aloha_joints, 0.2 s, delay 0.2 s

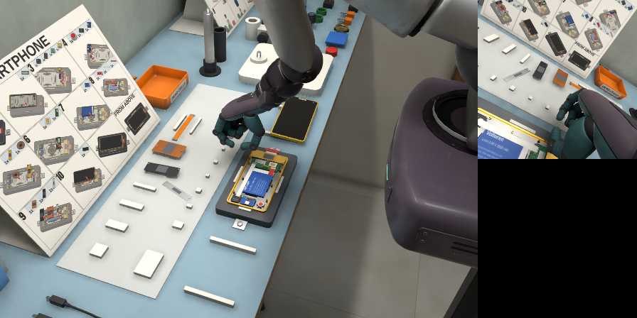R joints 2 69 -35 116 -49 -56 49, 441 -150 36, -4 13 -99, 100 -4 -4, 4, tips 18 33 106, 18 61 108, 7 43 74, -10 40 66, -22 39 59. Torso joints 855. Camera 189 556 674, 25 -71 -66, -94 -34 1
[0.027, 1.207, -0.604, 2.018, -0.858, -0.969, 0.846, 0.04, 0.018, 0.033, 0.106, 0.018, 0.061, 0.108, 0.007, 0.043, 0.074, -0.010, 0.040, 0.066, -0.022, 0.039, 0.059, 0.855]

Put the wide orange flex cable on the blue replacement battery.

[0.146, 1.264, -0.633, 1.671, -1.087, -0.899, 1.096, 0.04, 0.018, 0.033, 0.106, 0.018, 0.061, 0.107, 0.007, 0.043, 0.074, -0.010, 0.040, 0.066, -0.021, 0.040, 0.058, 0.854]
